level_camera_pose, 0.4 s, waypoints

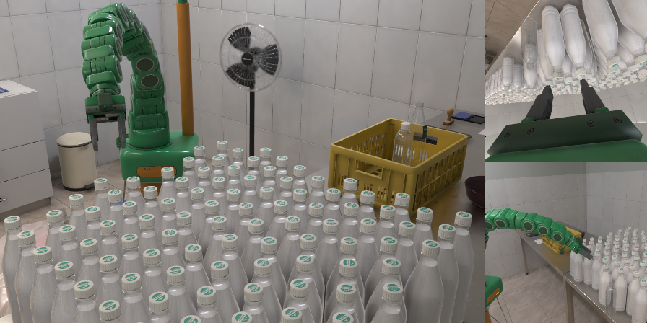R -321 429 1175, 20 64 -74, 97 0 26, 54. Camera 1606, 0 38 93, 100 0 0
R420607544520564426597500526054

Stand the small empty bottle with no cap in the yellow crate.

R394609528519564426597500525054
